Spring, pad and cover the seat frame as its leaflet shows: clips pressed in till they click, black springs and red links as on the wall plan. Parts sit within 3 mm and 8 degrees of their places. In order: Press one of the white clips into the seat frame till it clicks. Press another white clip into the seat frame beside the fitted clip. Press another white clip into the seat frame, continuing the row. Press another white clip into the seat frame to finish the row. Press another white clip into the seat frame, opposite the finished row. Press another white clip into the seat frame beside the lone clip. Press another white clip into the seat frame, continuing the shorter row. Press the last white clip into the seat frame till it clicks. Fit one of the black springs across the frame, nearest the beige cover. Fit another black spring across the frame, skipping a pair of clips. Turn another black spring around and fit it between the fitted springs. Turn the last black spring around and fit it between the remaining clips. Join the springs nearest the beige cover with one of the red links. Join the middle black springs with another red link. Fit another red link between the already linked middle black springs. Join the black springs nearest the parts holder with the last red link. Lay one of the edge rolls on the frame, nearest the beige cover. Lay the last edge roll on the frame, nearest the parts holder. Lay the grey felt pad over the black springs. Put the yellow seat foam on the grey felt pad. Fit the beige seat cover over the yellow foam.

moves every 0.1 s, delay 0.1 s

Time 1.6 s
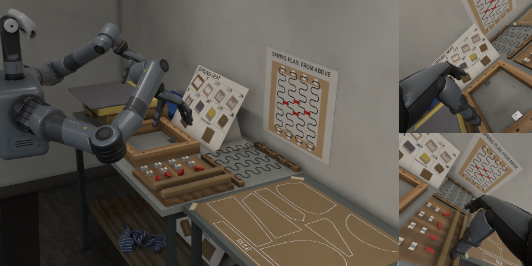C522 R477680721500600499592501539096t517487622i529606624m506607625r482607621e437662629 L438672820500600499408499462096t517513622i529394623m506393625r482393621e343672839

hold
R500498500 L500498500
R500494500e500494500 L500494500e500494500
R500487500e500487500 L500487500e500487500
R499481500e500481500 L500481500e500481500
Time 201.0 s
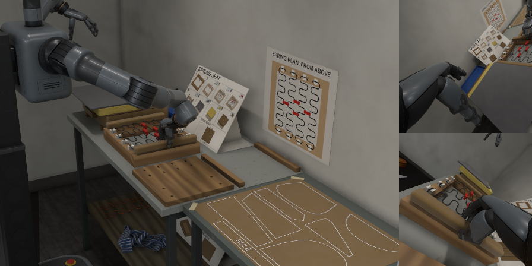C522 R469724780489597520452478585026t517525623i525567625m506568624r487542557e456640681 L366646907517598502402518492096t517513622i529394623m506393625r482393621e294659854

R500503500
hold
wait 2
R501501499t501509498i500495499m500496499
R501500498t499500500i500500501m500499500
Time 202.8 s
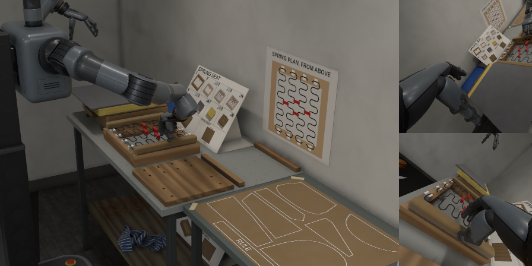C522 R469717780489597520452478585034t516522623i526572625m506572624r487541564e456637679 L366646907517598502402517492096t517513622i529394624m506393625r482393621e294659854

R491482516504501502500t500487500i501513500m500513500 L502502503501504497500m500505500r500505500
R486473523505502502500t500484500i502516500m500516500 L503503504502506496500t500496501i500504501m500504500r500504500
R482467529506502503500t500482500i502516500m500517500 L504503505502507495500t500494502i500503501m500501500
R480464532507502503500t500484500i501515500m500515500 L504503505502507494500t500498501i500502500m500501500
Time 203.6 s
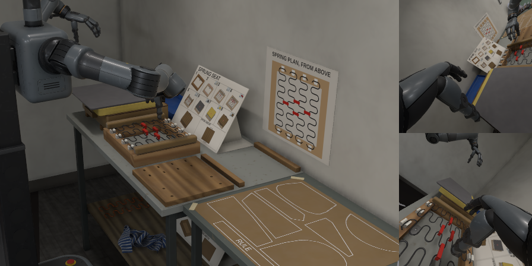C522 R455693802484592535459461583089t517494624i528600625m506600625r487540566e459632683 L370648911532595502406532512090t517506624i528401625m506400625r483400621e298662854

R476470536505502502500e509492520 L505505507502509493500
R475471537504502502500e510488525 L505505506502509493500
R474472537503501501500e510486528 L505505506503508493500
R473474538503501501500e510481531 L506505506503508493500
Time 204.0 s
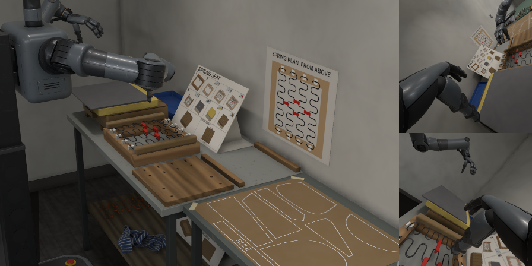C522 R444679818481589541462455581090t517494624i528600625m506600625r487540566e463628692 L373650914543590501412541526090t517506624i528401625m506400625r483400621e302664855

R473476539e509478536 L506504506503509493500
R473476539502501500500 L505504506503509493500
R471477540 L505504506502509493500
R470479539 L505504506502508493500
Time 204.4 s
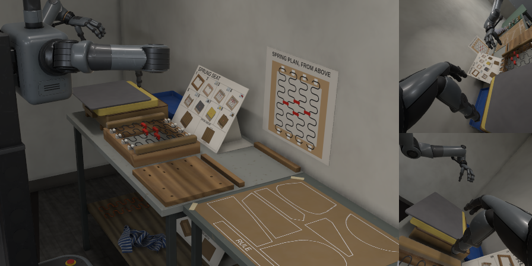C522 R432669835481588543463453580090t517494624i528600625m506600625r487540566e466619708 L376652916552585498422549539090t517506624i528401625m506400625r483400621e306665858

R471480539e497522537 L505504506503508494500
R473481538e495523537 L506504505502507494500
R475481537e493515537 L505504504502507494500
R477484532501501500500e492509534 L504505504502506495500
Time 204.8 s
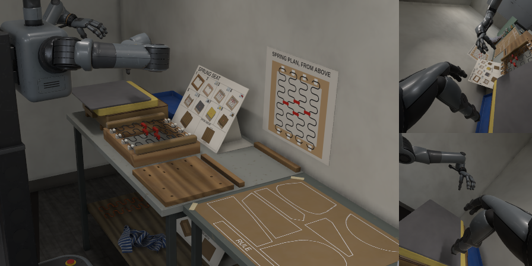C522 R418660852480588543463453580090t517494624i528600625m506600625r487540566e465623725 L379654918560580494432554549090t517506624i528401625m506400625r483400621e311662859

R481485527e492503528 L504502504502505496500e502493505
R490493514 L502502502501503498500
R497498503
hold
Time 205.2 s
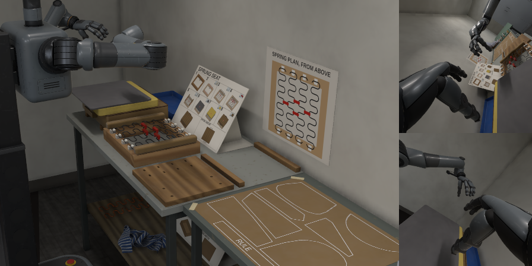C522 R412656861481588543463453580090t517494624i528600625m506600625r487540566e462624737 L380655920563577492438557554090t517506624i528401625m506400625r483400621e313661861

hold
hold
hold
hold
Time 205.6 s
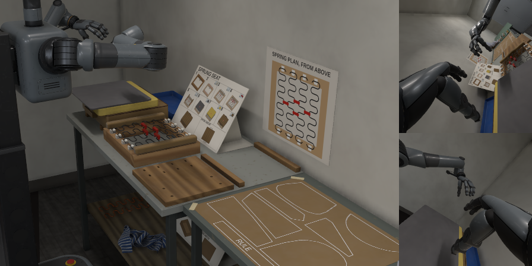C522 R412656861481588544463452580090t517494624i528600625m506600625r487540566e462625737 L380655920563577492438556554090t517506624i528401625m506400625r483400621e313661861

L499500500
hold
hold
hold
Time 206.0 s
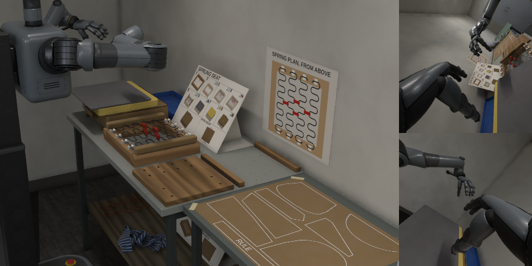C522 R412655861481588544463452580090t517494624i528600625m506600625r487540566e462625736 L380655920563577492438556554090t517506624i528400625m506400625r483400621e313661861

hold
R500501500 L500501500
R500505500e500506500 L500506500e500506501
R500512500e500513500 L500513500e500513501
R500519500e500518500 L500518500e500519500
R500523500e500522500 L501523500e500521499
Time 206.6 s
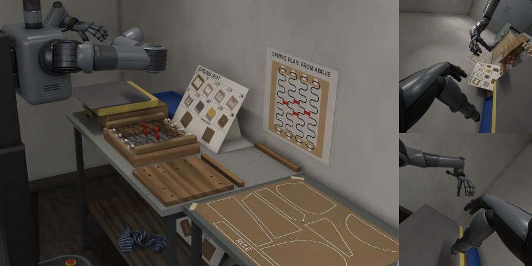C522 R412658861481588544463452580090t517494624i528600625m506600625r487540566e462628737 L380658920563577492438556554090t517506624i528400625m506400625r483400621e313664862

R500525500e500524500 L500525500e500522499
R500522500e500522500 L500522500e500521500
R500522499e500522500 L500521499e500521500
R500520499e500520500 L500520499e500520500
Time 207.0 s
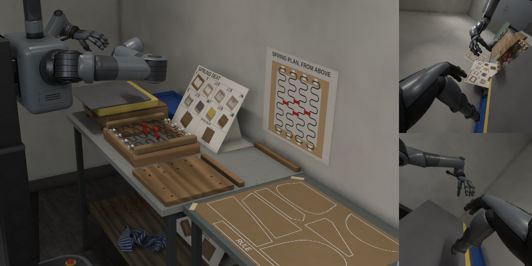C522 R412669861481588544463452580090t517494624i528600625m506600625r487540566e462637737 L380668920563577492438556554090t517506624i528401625m506400625r483400621e313673861

R500520500e500520500 L500520500e500520500
R500520500e500520500 L500520500e500520500
R500520500e500520500 L500520500e500520500
R500519500e500520500 L500519500e500520500
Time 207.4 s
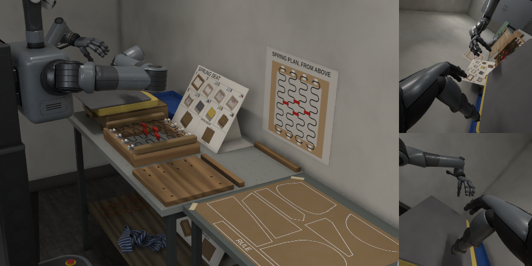C522 R412678861481588544463452580090t517494624i528600625m506600625r487540566e462646737 L380677920563577492438556554090t517506624i528400625m506400625r483400621e313682861

R500520500e500520500 L500519500e500520500
R500520499e500520500 L500519500e500520500
R500519499e500520500 L500520500e500520500
R500519500e500520500 L500519499e500520500
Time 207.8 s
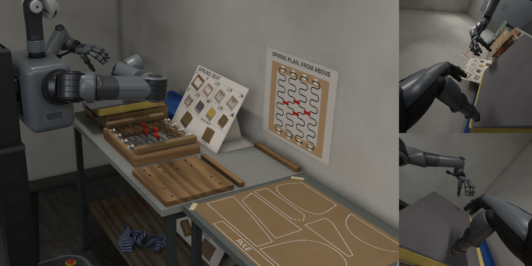C522 R412686861481588544463452580090t517494624i528600625m506600625r487540566e462655737 L380686920563577492438556554090t517506624i528400625m506400625r483400621e313691861

R500516500e500517500 L500516499e500519501
R500511500e501512500 L500511500e500515502
hold
hold
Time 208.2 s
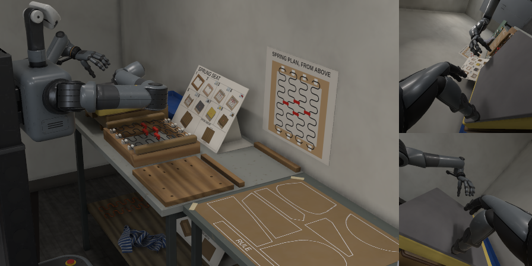C522 R412693861481588544464452580090t517494624i528600625m506600625r487540566e462662737 L380693920563577492438556554090t517506624i528400625m506400625r483400621e313698862

hold
hold
hold
R499507499 L500507501
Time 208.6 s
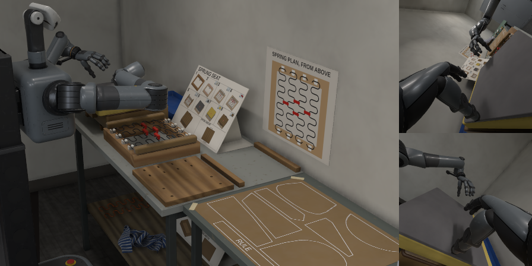C522 R412693861481588544463452580090t517494624i528600625m506600625r487540566e462662737 L380693920563577492438556554090t517506624i528400625m506400625r483400621e313699862

R498514498499500500500 L500513503500500501500
R498518498 L500516503
R500519499 L500516502
R500516499 L500514501
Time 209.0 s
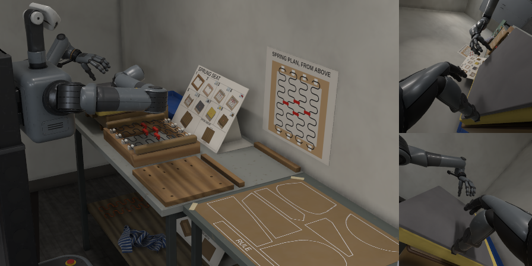C522 R411698860481588543463453580090t517494624i528600625m506600625r487540566e462666736 L380697921563578492437556554090t517506624i528400625m506400625r483400621e313699861

R499512500 L500510500500500501500
R498506501 L500506498
R498503503 L501503497
R498501505 L503501495
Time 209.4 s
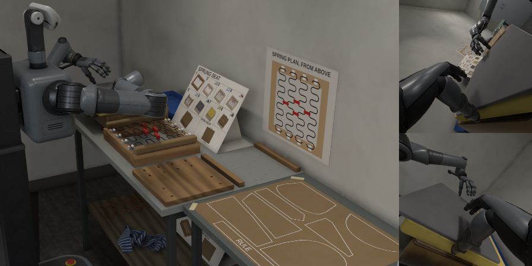C522 R411703860481588543463453580090t517494624i528600625m506600625r487540566e461669737 L380702921562578492437555554090t517506624i528400625m506400625r483400621e313701860

R497500506 L503500494
R497500505 L503500494
R497500505 L503500495
hold
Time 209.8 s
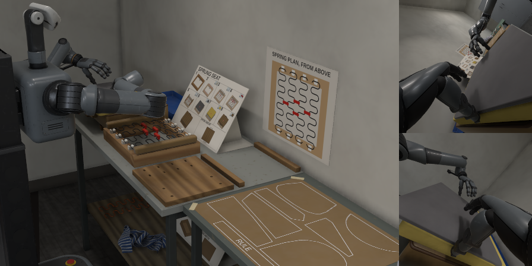C522 R410703862481588543463453580093t516490623i528600625m506600625r487540566e460670739 L381702919562578492437555554092t516508623i528400625m506400625r483400621e313702859

Rt501507502 Lt502496501
R499500501t501509503 Lt502494501
Rt501510503
R499499501t501511503 L501499499t503492502
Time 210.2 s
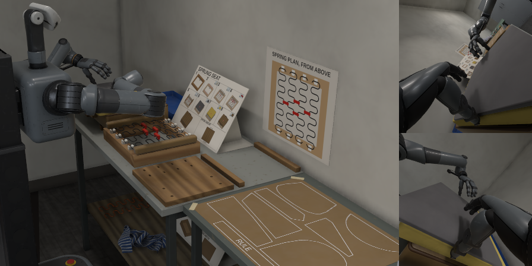C522 R410704863481588543463453580095t516488622i528600625m506600625r487540566e460670739 L381702918562578492437555555094t515511622i528400625m506400625r483400621e313703859

R499494501t501512503 L501493499
R500487499 L502487497t504491503
R506484491t502513503 L507485489t504489503
R513486481t502513503 L514487480t504488503
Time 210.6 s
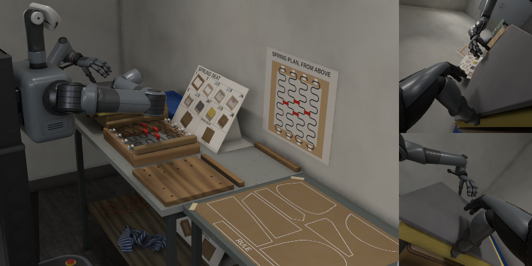C522 R410701863481589542463454581093t516490623i528600625m506600625r487540566e460668739 L381700918562578492437555555095t515512622i528400625m506400625r483400621e313702859

R520491470 L522492469t504487503
R525495463t502513503 L528497461t505487503
R527498459 L530499457t505487503
R527499459500499500500t502513503e506472457 L531500457t505487503
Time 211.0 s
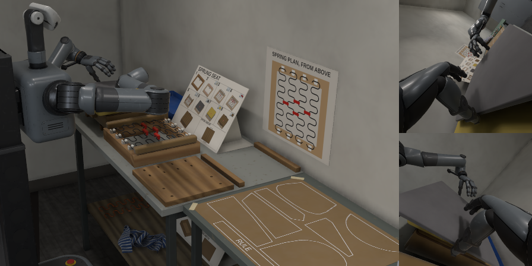C522 R418698851481588543463453581092t517491623i528600625m506600625r487540566e465662726 L389696907561579493436555555093t516509623i528400625m506400625r483400621e312707855

R527499460t502514502 L530500457t505486503
R527498460500499501500 L530500457
R526498459t501514502 L531500456t505486503
R526498459 L531500456
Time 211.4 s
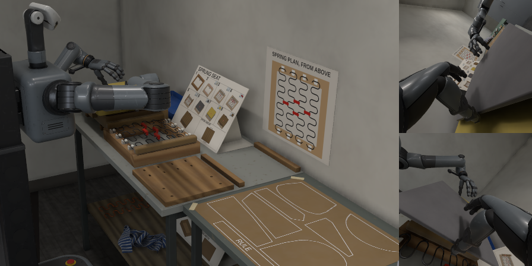C522 R431698833481589543463454581090t517493623i528600625m506600625r487540566e466652707 L402696890561579493436554555091t516508623i528400625m506400625r483400621e313713848

R526499459 L531500455
R526499460 L531500456
R526499460500499501500 L531500456
R527499460t502513503 L531500455t505486503
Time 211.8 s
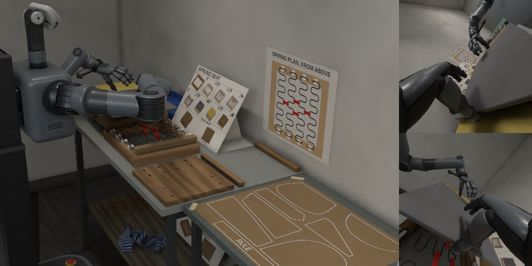C522 R444698816482589543463454581090t517493623i528600625m506600625r487540566e462655688 L415696872561579493436554555090t516507623i528400625m506400625r483400621e315717844

R527499460501499501500e485499470 L531500455
R527499460t502514503e484496472 L530500456
R526499462e486495478 L529499457
R524501465t501515503 L528501459
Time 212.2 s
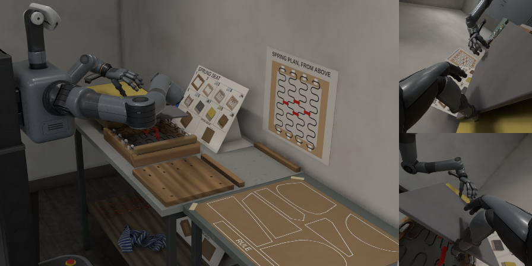C522 R456698798482588543463453580091t517492623i528600625m506600625r487540566e455655674 L427697855561579493436554555089t517506624i528400625m506400625r483400621e318720841

R516512475 L521512470
R509523487 L512523482
R502527496t502516503 L505528491
R499525501 L502526495
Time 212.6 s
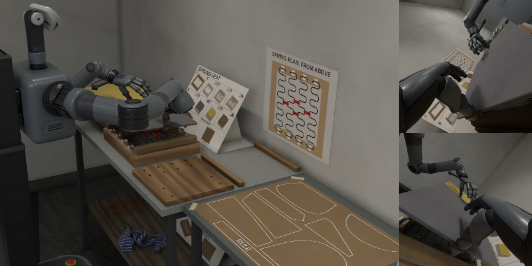C522 R465705786481589542463454581091t517493624i528600625m506600625r487540566e451656668 L436703843562578493437555555090t516506624i528400625m506400625r483400621e320723837

R498520502 L501521496t506487502
R497515502 L501516496
R497509502t502516502 L501509496
Lt505487502
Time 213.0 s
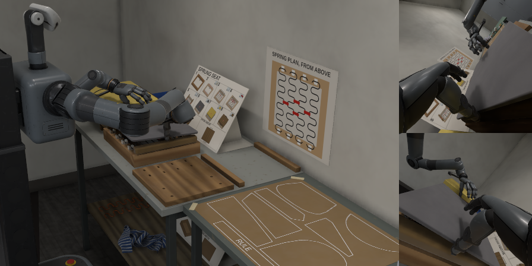C522 R465712786481589542463454581090t517493624i528600625m506600625r487540566e452659669 L436711843562578493437555555090t517507624i528400625m506400625r483400621e318724835

hold
hold
Lt505486503
R498500502
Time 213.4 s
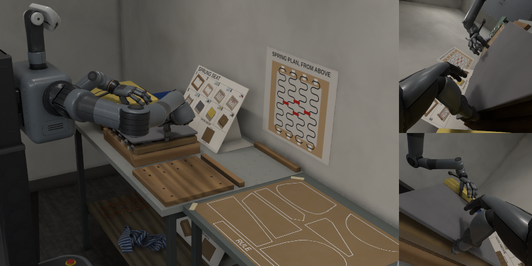C522 R465713786481589542463454581089t517494624i528600625m506600625r487540566e452660669 L436712843562578493437555555091t517507623i528400625m506400625r483400621e318724834

R501501500502499500500t501514502 L501500496499499498500
R502502498503498499500 L501501497500499498500
R501504498t501513502 L500503498
R500505499t501511502 L500505499
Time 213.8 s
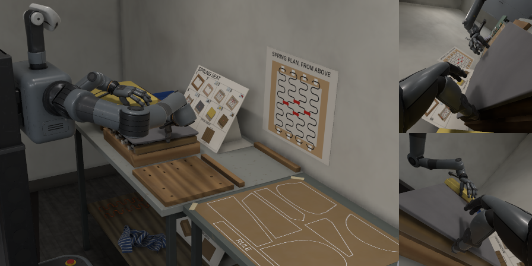C522 R467714785482588544461453579087t517496624i528600625m506600625r487540566e452660669 L436712843563578494437555555088t518505624i528400625m506400625r483400621e317725833

R499505500 L500506500
R499504501t501508502 L500505499t503491502
Rt501507502 Lt502492501
Rt501506501 L501502498t502494501
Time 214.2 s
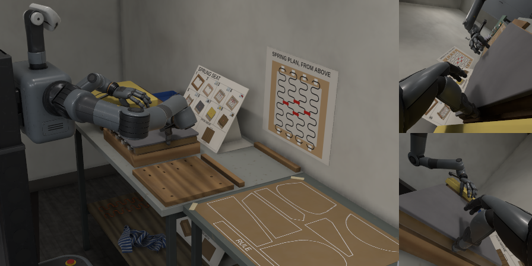C522 R467716784482588544461453579086t517497625i528600625m506600625r487540566e451662669 L436714843563577494437555555085t518502625i528400625m506400625r483400621e316725833

Lt502495501
Rt501506501 Lt502496500
R499500500t501505501 L501501499t502497500
R500500498t501504501 L499501502t502498500
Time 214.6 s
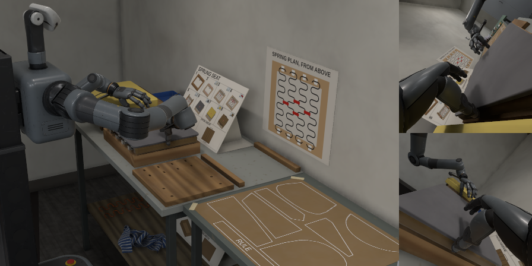C522 R467716784482588544461453579087t517497624i528600625m506600625r487540566e451662669 L436714843563577494437555555085t518502625i528400625m506400625r483400621e316725833

R502499496 L498501504t502499500
R503499495t501502500 L497501505t501500500
R502496496t501500500e499493497 L497496504t499503500
R501487498t499495499 L499486502t498505499
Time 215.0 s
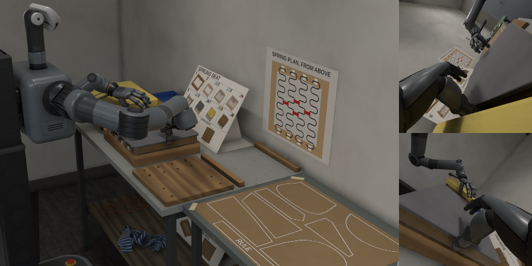C522 R468716782482588544461452579083t518500625i528600625m506600625r487540566e451662668 L435714844563577494437556554084t519501625i528400625m506400625r483400621e316725833

R500474500t499494499 L500475501t498504499
R499461501 L499463502t499503499e512496513
R494459509 L494461510e511494515
R484472526 L484472526499500499500e502493514
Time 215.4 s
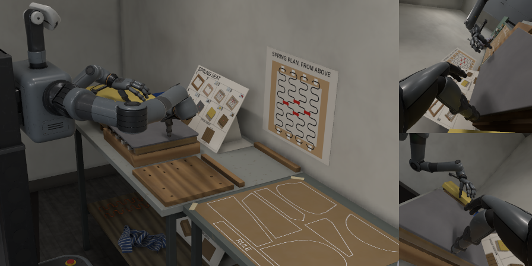C522 R468703783482588544461452579089t517494624i528600625m506600625r487540566e450656667 L434702846563577494437556554089t517506624i528400625m506400625r483400621e318723837

R477487541499501501500 L476485539499501498500e494493511
R473495549 L473494547499501498500e492493509
R472499549 L473498548499501499500e493493508
R472500548500500499500 L472500548499501499500
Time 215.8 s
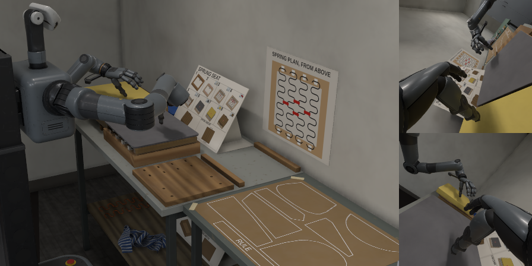C522 R457698800481588543462453580089t517494624i528600625m506600625r487540566e455656674 L424696862565576492439558554090t517506624i528400625m506400625r483400621e317720842

R472500547e518498538 L472499547499501499500
R472501549500501500500 L472499547499500499500
R473501549 L473499548499500499500
R473500549500501499500 L473499548499501499500
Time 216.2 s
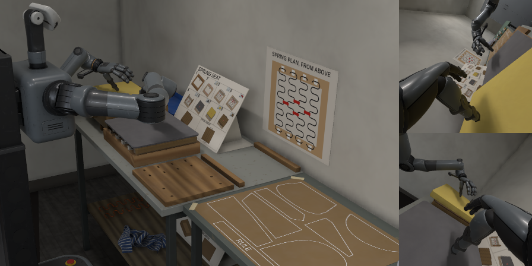C522 R445698821480588542462453580089t517494624i528600625m506600625r487540566e463657691 L412696883566574491441560554090t517506623i528400625m506400625r483400621e315716846

R473500548500501499500e508487550 L472499547499501499500
R472500548e504484551 L472499547499500499500e503484518
R473501548500501500500e500487552 L472499546499500499500e505484520
R474502547e496495550 L473500545499500499500e505481522
